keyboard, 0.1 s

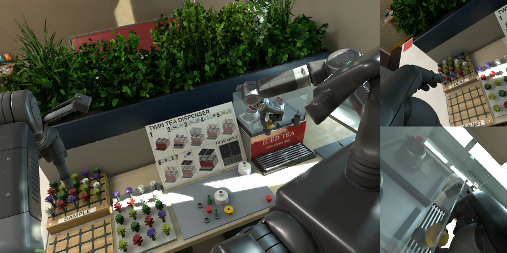R 263 652 907, 3 100 1, 91 -3 42, 18, tips 13 23 125, 17 67 125, 6 45 70, -10 42 62, -22 41 56. L -328 357 410, 0 100 0, 51 0 -86, 96, tips 15 12 123, 21 -106 124, 4 -106 125, -13 -107 122, -28 -104 102. Base. Camera 1670, -7 56 82, 99 13 0

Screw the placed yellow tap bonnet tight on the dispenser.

R> x14 thumb -3 -21 5 index -3 20 6
